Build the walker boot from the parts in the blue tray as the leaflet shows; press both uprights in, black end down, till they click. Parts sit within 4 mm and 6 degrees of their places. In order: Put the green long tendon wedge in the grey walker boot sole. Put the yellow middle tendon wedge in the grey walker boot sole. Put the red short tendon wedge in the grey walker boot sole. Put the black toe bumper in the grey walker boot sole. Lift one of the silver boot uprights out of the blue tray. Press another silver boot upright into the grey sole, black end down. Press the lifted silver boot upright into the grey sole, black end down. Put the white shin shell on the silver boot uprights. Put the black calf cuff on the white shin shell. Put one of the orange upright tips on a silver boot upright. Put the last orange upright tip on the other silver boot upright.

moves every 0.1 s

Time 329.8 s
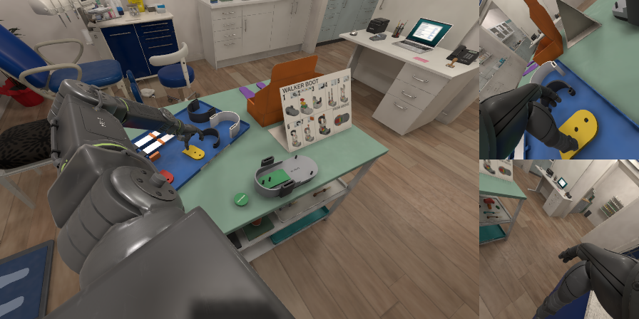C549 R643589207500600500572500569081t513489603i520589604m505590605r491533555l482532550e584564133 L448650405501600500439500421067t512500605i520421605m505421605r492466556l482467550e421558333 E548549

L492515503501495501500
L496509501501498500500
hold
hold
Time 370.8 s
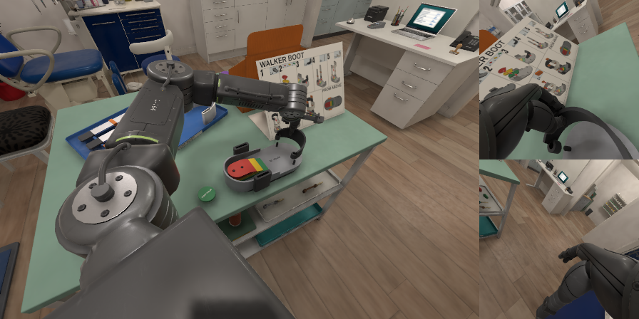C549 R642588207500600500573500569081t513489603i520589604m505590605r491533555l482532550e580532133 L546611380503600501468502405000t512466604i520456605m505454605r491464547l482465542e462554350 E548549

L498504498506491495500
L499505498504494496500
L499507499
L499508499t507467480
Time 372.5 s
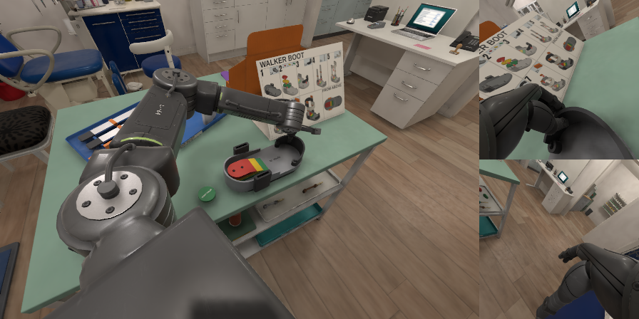C549 R642588207500600500573500569081t513489603i520589604m505590605r491533555l482532550e580532133 L546619380507600506475507403003t512469605i521454606m506452605r491464547l482465542e463558349 E548549

L499499499t500501499m500498499
Lt500505500i500493500m500494500r500501501l500500501
L499497499t500510500i499490500m500491500l501502502
L499488499t500508500m500493500r500502505l500501503
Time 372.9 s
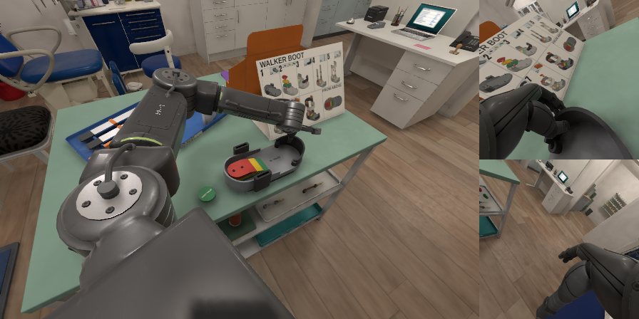C549 R642588207500600500573500569081t513489603i520589604m505590605r491533555l482532550e580532133 L546619380507600506475507403017t512475604i520446606m506445605r491465548l482466544e463558349 E548549

L499477499500501500500r500501504l501502504
L501470498500507501500l500501505e493487500
L503469497500515501500r500500502e490485500
L505471494500527501500e486484500
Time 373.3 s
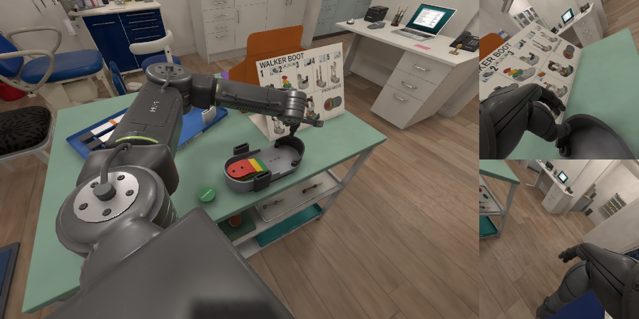C549 R642589207500600500573500569081t513489603i520589604m505590605r491533555l482532550e580532133 L547611379507600505466507406022t512478604i520443606m506443605r491466552l482468549e461555350 E548549

L507473493499536502500r500500502e483488498
L508473492499542502500l501500501e484490498
Re501497501 L509474491499545502500r500500502e488491498
L510474491500546501500e492491498
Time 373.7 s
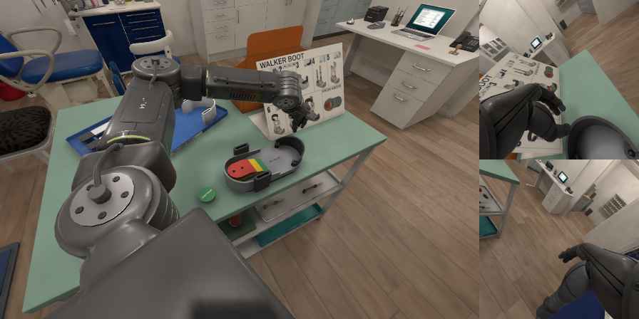C549 R642589207500600500573500569081t513489603i520589604m505590605r491533555l482532550e580532133 L550603377505600501428504431022t512478604i520443606m506443605r491466554l482468550e456552349 E548549

L510475490500547501500
L510474491500547501500r500500501
L510473490500547501500
L510474490500547501500
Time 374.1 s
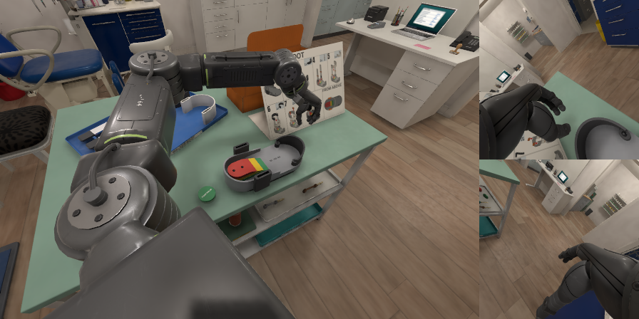C549 R642588207500600500573500569081t513489603i520589604m505590605r491533555l482532550e580532133 L553594374502600499403502475022t512478604i520443606m506443605r491466555l482468550e457549349 E548549

L510474489501546501500
L510476490501544500500
L509477490501541500500
L507482492501533500500
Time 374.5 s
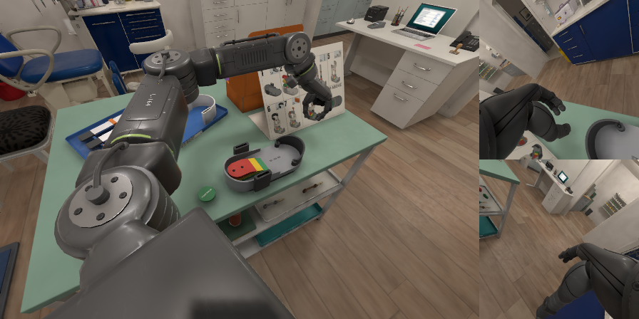C549 R642588207500600500573500569081t513489603i520589604m505590605r491533555l482532550e580532133 L556587371501600500402501522022t512478604i520443606m506443605r491466555l482468550e464549350 E548549

L505486494501525500500
L502492496501515500500
L500495498500508500500e509497500
Le505496500
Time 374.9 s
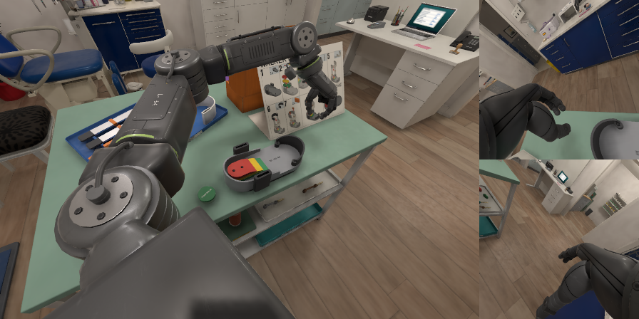C549 R642588207500600500573500569081t513489603i520589604m505590605r491533555l482532550e580532133 L557584370501600500408501539022t512478604i520443606m506443605r491466555l482468550e470549350 E548549

hold
hold
hold
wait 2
B496501500
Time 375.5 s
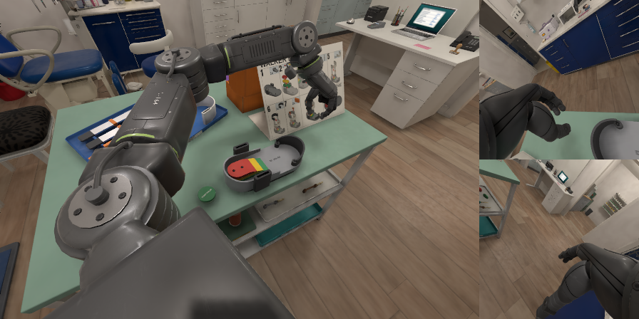C549 R642588207500600500573500569081t513489603i520589604m505590605r491533555l482532550e580532133 L557584370500600500408501539022t512478604i520443606m506443605r491466555l482468550e470548350 E548549

B489501499
B482502498
B474504497
B467505496
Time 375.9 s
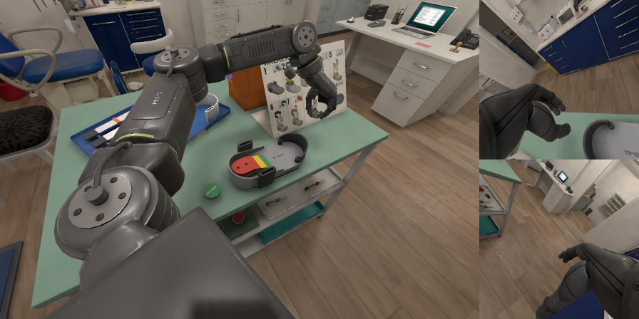C549 R642588207500600500573500569081t513489603i520589604m505590605r491533555l482532550e578531132 L557584369500600500408500539022t512478604i520443606m506443605r491466555l482468550e469548349 E548549

B460506495
B454507494
L499500499 B448508494
B443508493
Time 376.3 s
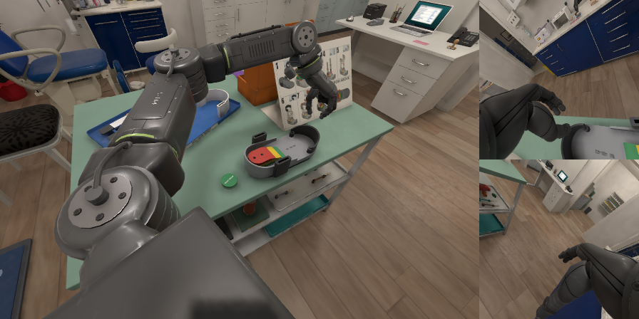C549 R642588207500600500573500569081t513489603i520589604m505590605r491533555l482532550e579532132 L557584369500600500408500539022t512478604i520443606m506443605r491466555l482468550e469548349 E548549

B439509493
B435509492
B432510492
B430510492
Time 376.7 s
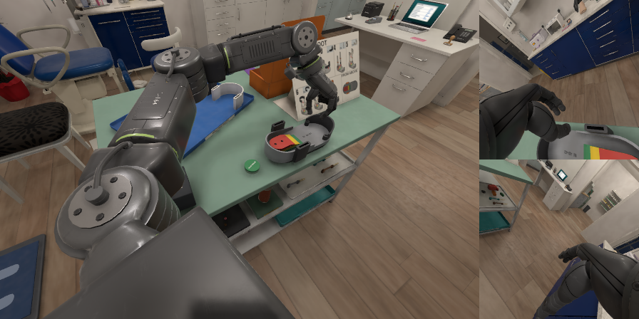C549 R642588207500600500573500569081t513489603i520589604m505590605r491533555l482532550e579532132 L557584369500600500408500539022t512478604i520443606m506443605r491466555l482468550e470548350 E548549

B429510492
B429510491
B429511491
B431510492
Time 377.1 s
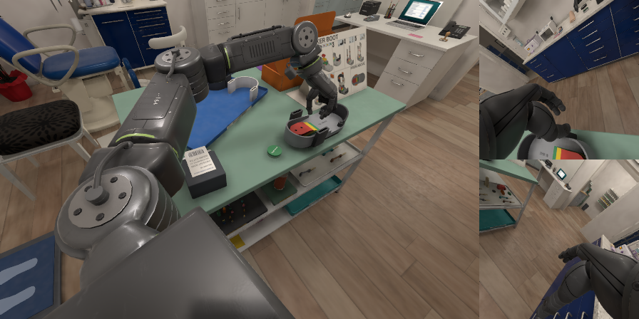C549 R642588207500600500573500569081t513489603i520589604m505590605r491533555l482532550e580532133 L557584370500600500408500539022t512478604i520443606m506443605r491466555l482468550e470548350 E548549

B433510492
B436509492
B440509493
B445508494
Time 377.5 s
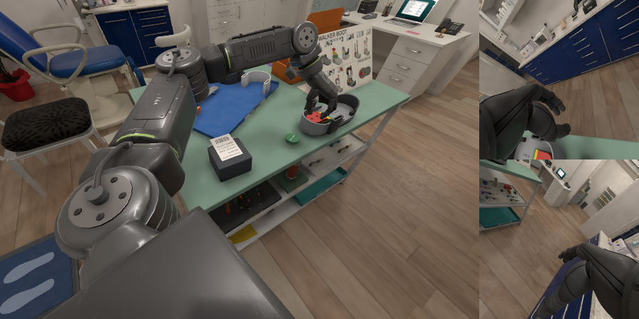C549 R643588207500600500573500569081t513489603i520589604m505590605r491533555l482532550e580532133 L558584370501600500408501539022t512478604i520443606m506443605r491466555l482468550e471548350 E548549

B450507494
B455506494
B462506495
B469505496
